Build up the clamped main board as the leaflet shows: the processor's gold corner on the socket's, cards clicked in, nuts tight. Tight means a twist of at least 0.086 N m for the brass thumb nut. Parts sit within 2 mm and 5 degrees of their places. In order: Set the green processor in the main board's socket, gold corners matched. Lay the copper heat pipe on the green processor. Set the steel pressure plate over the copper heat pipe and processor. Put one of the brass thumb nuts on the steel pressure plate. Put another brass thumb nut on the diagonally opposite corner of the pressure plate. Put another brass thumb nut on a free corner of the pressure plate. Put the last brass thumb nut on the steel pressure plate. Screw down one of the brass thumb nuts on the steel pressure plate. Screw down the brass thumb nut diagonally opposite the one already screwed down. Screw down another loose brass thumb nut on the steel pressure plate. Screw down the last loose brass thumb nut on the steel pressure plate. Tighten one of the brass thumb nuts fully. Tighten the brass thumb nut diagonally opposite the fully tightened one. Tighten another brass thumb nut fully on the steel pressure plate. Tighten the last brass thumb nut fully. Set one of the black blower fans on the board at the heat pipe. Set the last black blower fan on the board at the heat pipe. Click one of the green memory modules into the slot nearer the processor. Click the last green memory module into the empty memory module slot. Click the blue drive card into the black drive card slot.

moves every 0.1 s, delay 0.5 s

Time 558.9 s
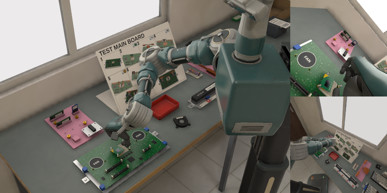C538 R470731474504600506421499561025t516519608i516575608m506543574r490540566l479539560e507681538

R501514499
R501511499
R501508499
R501505499e499498501
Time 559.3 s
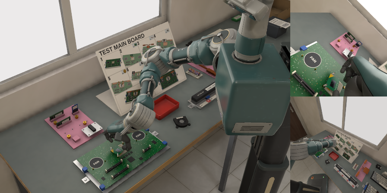C538 R470734472499600500418499557029t516516607i516577608m506543574r490540566l479539560e509682539

R501503499
hold
hold
hold
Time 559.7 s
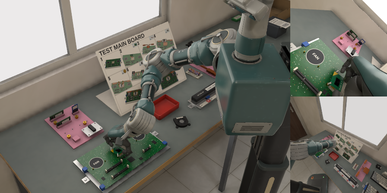C538 R470740472499600500418499557029t516516607i516577608m506543574r490540566l479539560e510684539

hold
R500499499
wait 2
R500500499
R500501500500499500500
R500502501
R501502501
